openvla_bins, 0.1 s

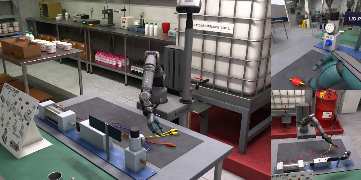R 130 220 1558, 64 77 -6, -49 34 -80, 12, tips 13 22 104, 13 57 106, 6 36 62. Base. Camera 1696, -2 -94 -34

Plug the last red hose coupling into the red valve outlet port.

134 135 128 128 126 127 38 128 128 128 128 128 128 128 128 128 128 128 128
